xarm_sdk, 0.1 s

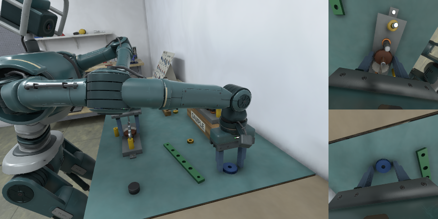R 598 -388 18, 0 0 -100, -100 1 0, 55. L 319 -121 48, 0 0 -100, -100 0 0, 54. Base. Camera 342 -775 384, 17 91 -37, 97 -22 -8
right.set_servo_cartesian([597.9, -388.3, 17.9, 179.9, -0.1, -90.3])
right.set_gripper_position(429)
left.set_servo_cartesian([319.3, -121.4, 48.4, -180.0, 0.0, -90.1])
left.set_gripper_position(418)
base.move(0.0, 0.0, 0.0)

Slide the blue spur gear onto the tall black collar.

right.set_servo_cartesian([598.1, -388.4, 14.1, 179.9, -0.1, -90.3])
left.set_servo_cartesian([319.3, -121.4, 48.5, -179.9, 0.0, -90.1])
base.move(0.1, 0.0, 0.0)
